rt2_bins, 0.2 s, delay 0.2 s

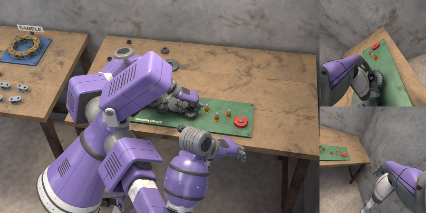R 320 -364 307, 0 0 -100, 100 0 0, 96, tips 15 -12 123, 21 106 124, 4 106 125, -13 107 122. L 463 69 41, 6 1 -100, -91 40 -5, 13, tips 18 -28 107, 18 -67 108, 6 -45 63, -10 -42 56. Base. Camera -134 -956 1390, 27 61 -74, 88 -47 -6

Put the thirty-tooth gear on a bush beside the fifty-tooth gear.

0 128 128 128 128 128 128 0 128 128 128 128 128 128 128 128 128 128 128 128 128 128 124 127 132 128 255 128 128 128 128 128 128 128 128 128 128 128 128 128 128 128
